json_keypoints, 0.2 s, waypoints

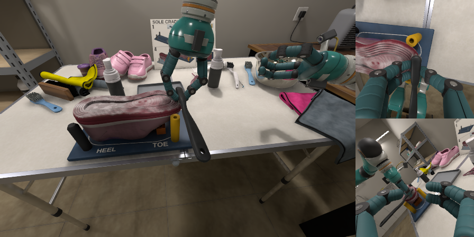R 502 -247 182, 38 93 4, 72 -27 -64, 37, tips 0 -28 130, 12 26 131, -12 26 131. L 473 -45 122, -11 20 -97, 7 -98 -21, 10, tips 0 15 145, 12 -12 145, -12 -12 145. Base. Head -6 41. Camera 189 -9 294, 75 -8 -66, -10 -99 0
{"right": {"points": [456.7, -358.4, 177.7, 481.5, -239.8, 200.4, 522.3, -254.9, 164.2], "thumb": [0.0, -27.7, 129.6], "index": [11.5, 25.9, 130.5], "middle": [-11.5, 26.2, 130.7]}, "left": {"points": [485.9, -69.1, 238.7, 473.9, -59.5, 118.7, 471.9, -30.3, 125.0], "thumb": [0.0, 15.3, 145.2], "index": [11.5, -11.8, 145.4], "middle": [-11.5, -11.8, 145.4]}, "base": [0.0, 0.0, 0.000], "head": [-0.104, 0.721]}

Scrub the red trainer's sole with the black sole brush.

{"right": {"points": [456.2, -357.9, 178.2, 480.9, -239.2, 201.0, 521.9, -254.4, 164.6], "thumb": [0.0, -27.9, 129.4], "index": [11.5, 26.0, 130.4], "middle": [-11.5, 26.3, 130.6]}, "left": {"points": [472.8, -69.6, 237.7, 460.4, -55.3, 118.8, 459.1, -35.8, 122.9], "thumb": [0.0, -6.7, 135.1], "index": [11.5, 3.8, 138.9], "middle": [-11.5, 6.2, 137.0]}}
